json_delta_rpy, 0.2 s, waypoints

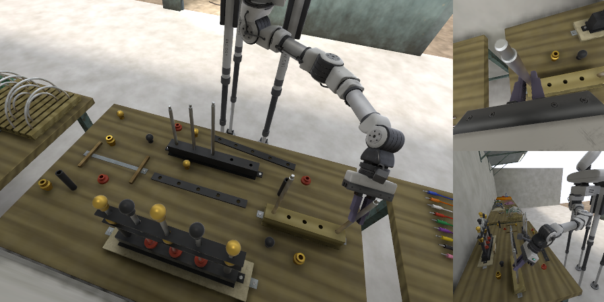R 907 462 986, 70 -1 -71, 0 -100 0, 12. Base. Camera 1247 164 1556, -61 -15 -78, -30 95 5

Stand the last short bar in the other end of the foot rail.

{"arm": {"position": {"x": 0.3, "y": 0.1, "z": 32.3}, "rotation": {"roll": -0.1, "pitch": -0.6, "yaw": 0.5}, "grip": 0.00}, "base": {"forward": 0.0, "left": 0.2, "turn_left": 0.0}}
